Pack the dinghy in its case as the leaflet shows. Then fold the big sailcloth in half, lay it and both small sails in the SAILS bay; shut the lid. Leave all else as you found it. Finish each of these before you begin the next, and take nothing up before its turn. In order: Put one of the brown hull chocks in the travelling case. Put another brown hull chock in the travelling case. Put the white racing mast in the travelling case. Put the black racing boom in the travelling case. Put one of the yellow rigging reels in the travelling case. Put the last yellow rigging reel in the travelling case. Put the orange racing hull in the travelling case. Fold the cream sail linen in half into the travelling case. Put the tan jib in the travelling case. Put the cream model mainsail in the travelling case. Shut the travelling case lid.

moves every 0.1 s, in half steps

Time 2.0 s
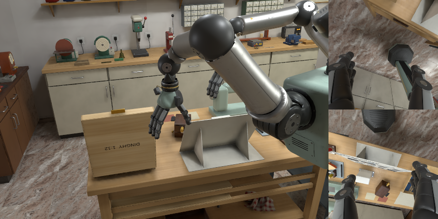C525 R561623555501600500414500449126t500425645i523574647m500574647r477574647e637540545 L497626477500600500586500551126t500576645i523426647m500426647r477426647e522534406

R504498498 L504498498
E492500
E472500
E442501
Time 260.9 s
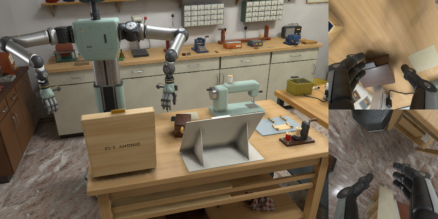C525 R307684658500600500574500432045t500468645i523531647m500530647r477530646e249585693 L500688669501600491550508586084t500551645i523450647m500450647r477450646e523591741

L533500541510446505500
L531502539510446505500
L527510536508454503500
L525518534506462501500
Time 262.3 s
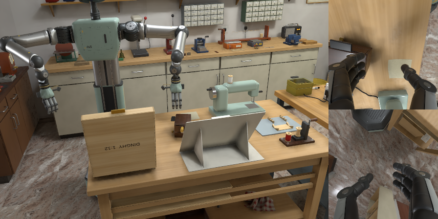C525 R307684658500600500574500432045t500468645i523531647m500530647r477530646e249585693 L510691681500600500498500600084t500551645i523450647m500450647r477450646e524588745

B500504505
B499514519
L502500500 B497526536
B496533545
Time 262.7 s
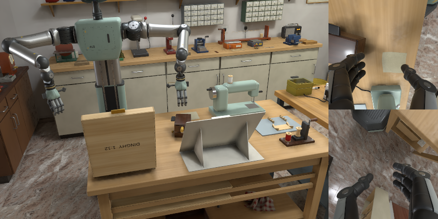C525 R322685654500600500579500438045t500468645i523531647m500530647r477530646e259585687 L522691692501600501490499600084t500551645i523450647m500450647r477450646e530588754

B497533544
B498523530
hold
L480488497
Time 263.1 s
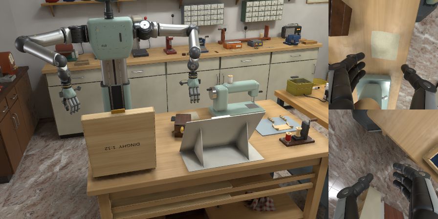C525 R342683652499600500583501444045t500468645i523531647m500530647r477530646e277585678 L538692705499600500483500598084t500551645i523450647m500450647r477450646e541588771

hold
hold
hold
hold
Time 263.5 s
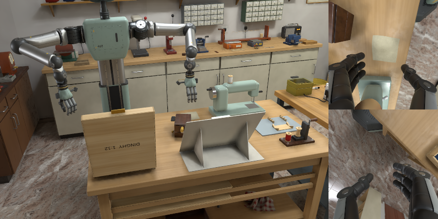C525 R338684652500600500583500444045t500468645i523531647m500530647r477530646e276585678 L535691704500600501483499599084t500551645i523450647m500450647r477450646e540588770

hold
hold
hold
hold
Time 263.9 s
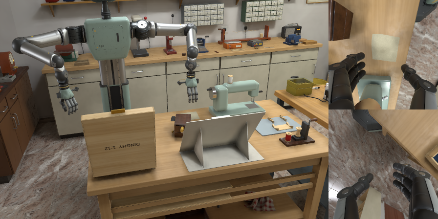C525 R339684652500600500583500444045t500468645i523531647m500530647r477530646e276585678 L536691704500600500483499599084t500551645i523450647m500450647r477450646e540588770

L495530503
R501498502 L497566505
L495578505498502500500
L492576506
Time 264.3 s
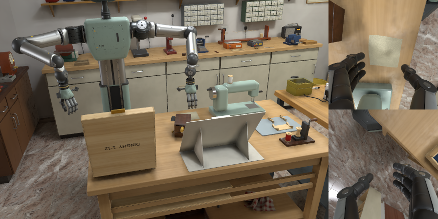C525 R339684652499600500583500444045t500468645i523531647m500530647r477530646e276585678 L535705705500600500484500599084t500552645i523450647m500450647r477450646e540592767

L492574506498502500500
L492570506498502500500
L493560504
L495546503
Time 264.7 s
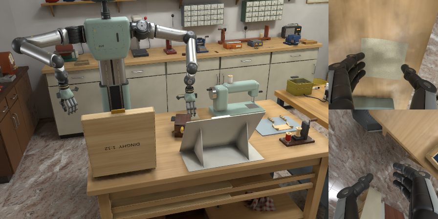C525 R339684652500600500583500444045t500468645i523531647m500530647r477530646e276585678 L534720706500600500485500599084t500552645i523450647m500450647r477450646e539600764

L497532503
L500522502
L498512501
hold
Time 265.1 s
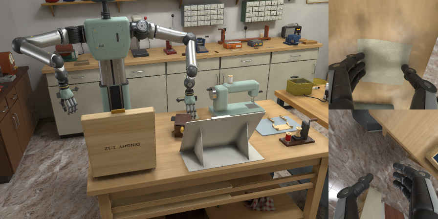C525 R339684652500600500583500444045t500468645i523531647m500530647r477530646e276585678 L534724706500600500485500599084t500552645i523450647m500450647r477450646e538602762

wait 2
L498504501498502500500t500496500i500501500m500501500r500501500
Lt500495500i500502500m500502500r500502500
Lt500497500i500501500m500501500r500501500
Lt500487500i500505500m500505500r500505500
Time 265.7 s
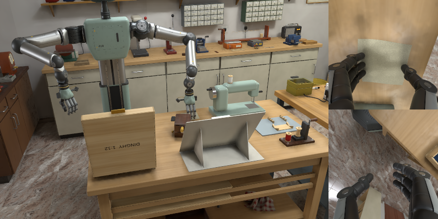C525 R339684652500600500583500444045t500468645i523531647m500530647r477530646e276585678 L534724706501600500486501599083t500551645i523451646m500451646r477451646e538603762

Lt500477498i500510500m500510500r500511500
L500506502496500501500t500469496i500515500m500515500r500515500
Lt500473496i500513500m500513500r500513500
Lt500475494i500516498m500516498r500516498
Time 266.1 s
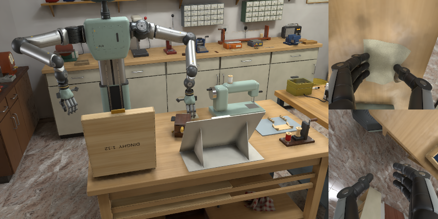C525 R339684652500600500583500444045t500468645i523531647m500530647r477530646e276585678 L534724706500600498486502599049t500528642i523463646m500462646r477462646e538602763

L497504503t500486497i500513498m500514498r500514498
Lt500494500i500510499m500511499r500511499
Lt500503502i500503500m500503500r500503500
L499500506t500509504i500500501m500500501r500499501
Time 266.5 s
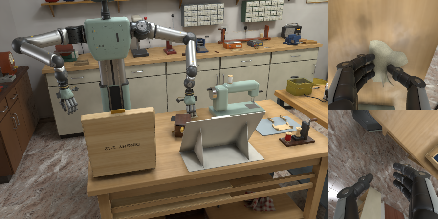C525 R339684652500600500583500444045t500468645i523531647m500530647r477530646e276585678 L534724705500600497486503599027t500517641i523473645m500473645r477475645e538602763

Lt500516504i500494502m500494502r500493502
L499500504500500500500t500512503i500499501m500499501r500497501
Lt500513502i500497501m500497501r500496501
Lt500508502i500502500m500502500r500501500
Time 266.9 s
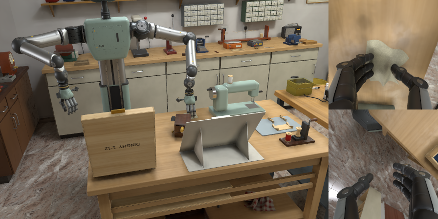C525 R339684652500600500583500444045t500468645i523531647m500530647r477530646e276585678 L534724706500600497486503599039t500527643i523470647m500470646r477470646e538602763

Lt500505502i500501500m500500501r500500501
Lt500496501i500503500m500503500r500503500
L497504505t500487498i500507499m500507499r500507499
L497504505498500500500t500478493i500512497m500512497r500512497
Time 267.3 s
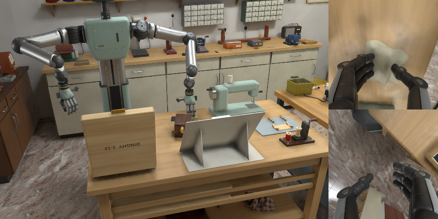C525 R339684652500600500583500444045t500468645i523531647m500530647r477530646e276585678 L534724706500600497486503599039t500527644i523472647m500471647r477471647e538602763

Lt500476491i500513497m500514497r500513497
Lt500480492i500512497m500513497r500512497
L500500502t500487495i500510498m500511498r500509498
Lt500493499m500508499r500507499
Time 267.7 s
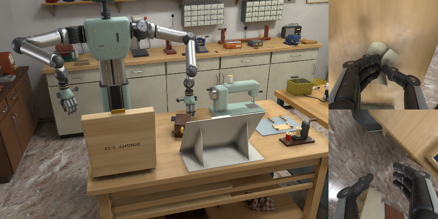C525 R339684652499600500583500444045t500468645i523531647m500530647r477530646e276585678 L534724706501600497486504599001t500504636i523486643m500485644r477486643e538602764

Lt500498501i500504500r500504500
Lt500497501i500504500m500507499r500504500
Lr500504500
L500500502498500500500t500494499i500506499m500509498r500506499
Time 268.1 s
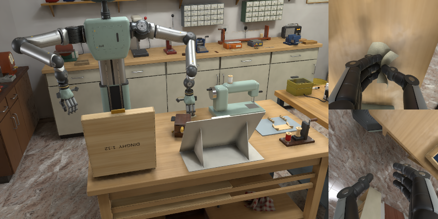C525 R339684652500600500583500444045t500468645i523531647m500530647r477530646e276585678 L534724706501600496486504599002t500504638i523488644m500485645r477487644e538602764

Lt500491497i500507498m500511497r500508498
Lt500490495i500508497m500512496r500508497
Lt500489495i500509497m500513496r500508497
Lt500488494r500508497
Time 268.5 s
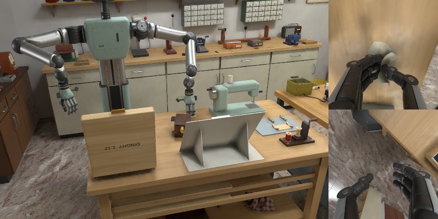C525 R339684652500600500583500444045t500468645i523531647m500530647r477530646e276585678 L534724706501600495486505599002t500504639i523489645m500484646r477489644e539601764

hold
Li500509496m500514495r500508497
hold
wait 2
L498488501t500490496i500507497m500513496r500506498
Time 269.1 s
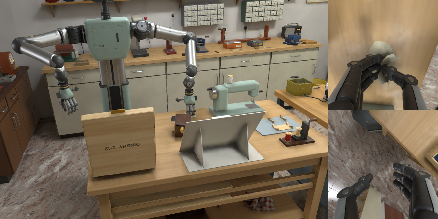C525 R339684652500600500583500444045t500468645i523531647m500530647r477530646e276585678 L534724706501600496485505599001t500504639i523490645m500485646r477491644e539601764

L496474499t500494498i500505498m500510497r500504499
L496464499t500497500i500501500m500508498r500502500
L498458501t500499501
L498452501t500500501i500499501m500507498r500500501
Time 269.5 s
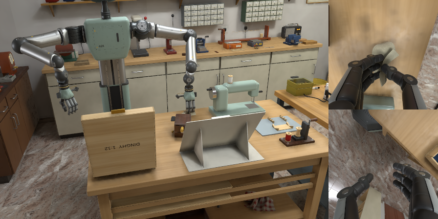C525 R339684652499600500583500444045t500468645i523531647m500530647r477530646e276585678 L534717706501600495485505599001t500504641i523492645m500485647r477491645e539597766

L498448501t500500501m500506498
L500446502
L500452502t500500501
L500470502m500505499
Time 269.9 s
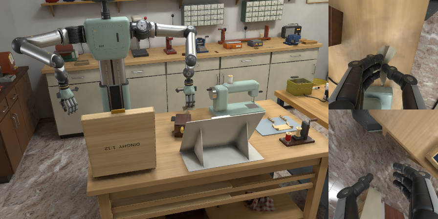C525 R339684652500600500583500444045t500468645i523531647m500530647r477530646e276585678 L533705706501600495485505599001t500505642i523491645m500487647r477491645e540591770

hold
hold
Li500501500
hold
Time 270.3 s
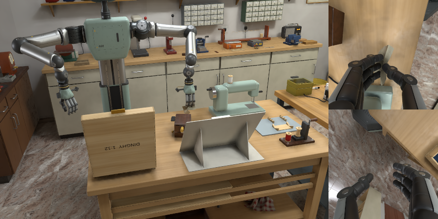C525 R339684652499600500583500444045t500468645i523531647m500530647r477530646e276585678 L533705706501600496485504599001t500506643i523491645m500488647r477491645e540591770

hold
hold
hold
hold
hold
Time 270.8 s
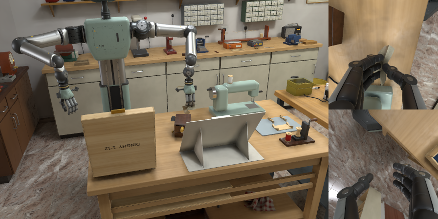C525 R339684652499600500583500444045t500468645i523531647m500530647r477530646e276585678 L533705706501600496485504599001t500506643i523492645m500488647r477491645e540591770

L500476502
L500452502t500499500
L498444501
L498444501
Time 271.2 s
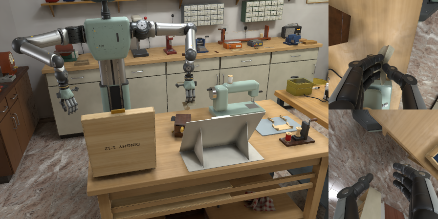C525 R339684652499600500583500444045t500468645i523531647m500530647r477530646e276585678 L534697706501600495485505599001t500506643i523492645m500488647r477491645e540587772

L498446501500502500500
L500444502
L499436504
L500430502
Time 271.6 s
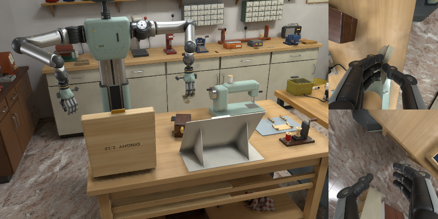C525 R339684652499600500583500444045t500468645i523531647m500530647r477530646e276585678 L534684706501600495486505599001t500506643i523492645m500488647r477491645e540582776

L498456501
L500484502
hold
hold
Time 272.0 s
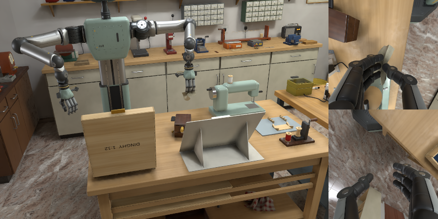C525 R339684652500600500583500444045t500468645i523531647m500530647r477530646e276585678 L534678706501600495486505599001t500506643i523492645m500488647r477491645e540580777

hold
hold
hold
B500501495
B500502484
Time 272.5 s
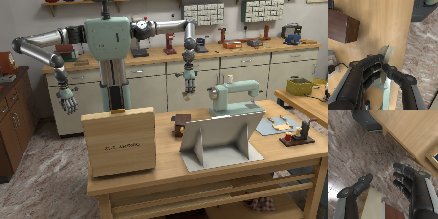C525 R339684652500600500583500444045t500468645i523531647m500530647r477530646e276585679 L533679705500600495487505599001t500506643i523492645m500488647r477491645e540580776

B499502471
B498502460
B498503449
B499504441
